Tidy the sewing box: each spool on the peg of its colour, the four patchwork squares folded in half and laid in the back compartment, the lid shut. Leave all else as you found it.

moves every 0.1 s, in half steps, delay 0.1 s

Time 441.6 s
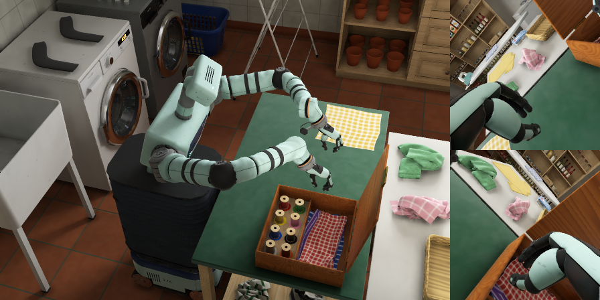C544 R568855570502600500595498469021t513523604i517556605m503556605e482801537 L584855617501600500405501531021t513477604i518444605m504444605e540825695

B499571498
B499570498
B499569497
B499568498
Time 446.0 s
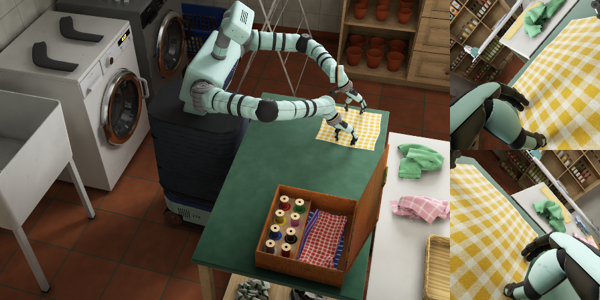C544 R607887659501600500594499466051t513508604i517571605m503571605e521820634 L625887707501600500406501534051t513492605i518429606m504429605e573844785

R497498501 L497498501
R497500501 L497500501
R497502501 L497500501
R497504501
L497500501
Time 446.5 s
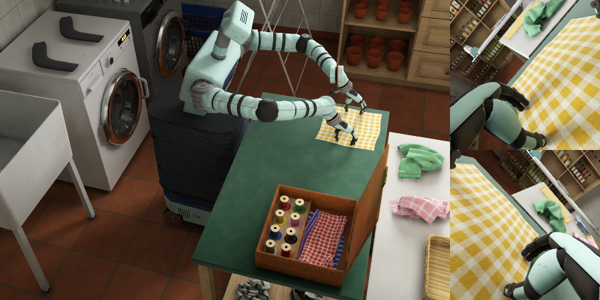C544 R607887659501600500594499466051t513508604i517571605m503571605e521820634 L625887707501600500406501534051t513492605i518429606m504429605e573844785

hold
L500500500
Rt500499501
Rm501500501 L500502500m500499500
hold
Lt500499500
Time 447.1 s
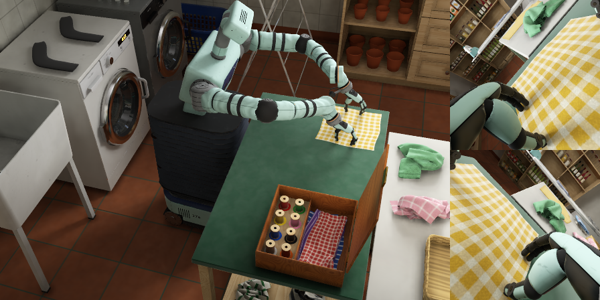C544 R607887659501600500594499466050t513508605i517571605m503571605e521821634 L625888707501600500406501534051t513493604i518429606m504430605e573844784

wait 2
R500504500t500503500i500494501m500495500 Lt500495500i500504500m500504501
R503504499 L503502499m500505500
R503502499i500495500m500495500 L504502498i500505500
R504502498t500503500i500495500m500495500 L504502498t500495500i500505500m500505500
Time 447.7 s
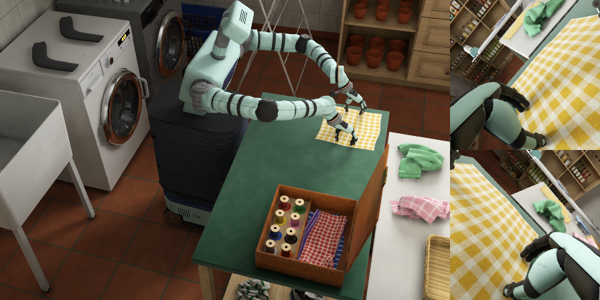C544 R608887659501600500594499466048t513507605i517566606m503569605e521821634 L626888707501600500406501534048t512492604i518432606m503432605e573844784

R505502499i500494500m500495500 L505502499t500499500i500505500m500505500
R505502499t500499500m500495500 L505502499i500505500m500505500
R505502499i500494500m500495500 L505502499i500506500m500505500
R505502499i500493500m500495500 L505502499i500506500m500505500
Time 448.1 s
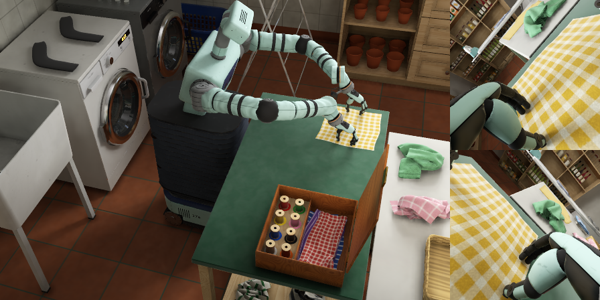C544 R609887658501600500594499466044t513506605i517561606m503564605e522821635 L627888706501600500406501534043t512493604i517437605m503437605e573844783

R504504498t500499500i500493500m500495500 L505502499i500506500m500505500
R504504498i500493500m500495500 L503502499i500506500m500505500
R504504498i500493500m500495500 L503504499i500506500m500505500
R503504499i500492499m500495500 L505504499i500506500m500505500
